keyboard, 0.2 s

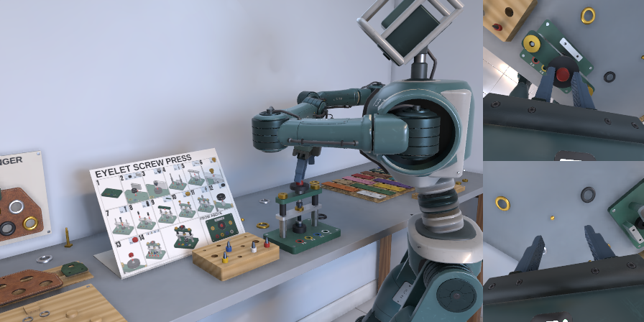R 231 345 1530, 1 100 0, 10 0 -99, 67. L 167 344 1283, -18 98 7, 36 0 93, 29. Base. Camera 540, -1 22 98, 100 3 0

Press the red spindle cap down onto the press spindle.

L> a1 r2 k2 l5
